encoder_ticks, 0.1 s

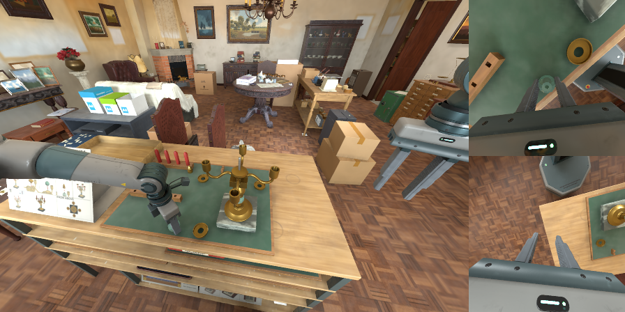R joints 140 69 -116 126 116 -98 84, 417 -377 1148, 0 0 -100, 49 87 0, 46. L joints 100 50 -120 131 -101 69 37, 448 248 868, 0 0 -100, -69 -72 0, 41. Torso joints 705. Base. Camera 141 3 1444, 80 3 -60, 4 -100 0
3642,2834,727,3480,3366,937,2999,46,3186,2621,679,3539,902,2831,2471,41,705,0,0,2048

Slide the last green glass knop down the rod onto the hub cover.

3642,2835,727,3480,3366,937,2999,46,3196,2620,684,3544,915,2837,2469,35,705,0,0,2048
